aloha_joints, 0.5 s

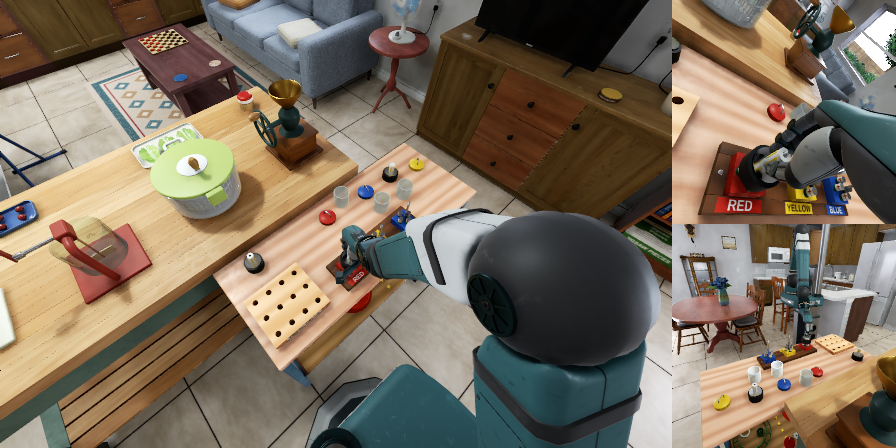R joints -67 30 126 -16 0, 245 473 113, 2 5 -100, 39 92 6, 8, tips 16 33 124, 24 57 125, 6 56 125. Torso joints 726. Base. Head 50 57. Camera -15 227 805, 35 42 -84, 77 -64 0
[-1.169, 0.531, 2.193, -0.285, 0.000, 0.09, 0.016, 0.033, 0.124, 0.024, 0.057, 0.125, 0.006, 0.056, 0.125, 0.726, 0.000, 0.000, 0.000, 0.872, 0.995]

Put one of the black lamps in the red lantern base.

[-1.168, 0.582, 2.186, -0.329, -0.001, 0.12, 0.016, 0.031, 0.124, 0.025, 0.059, 0.125, 0.006, 0.059, 0.125, 0.726, 0.000, 0.000, 0.000, 0.871, 0.995]
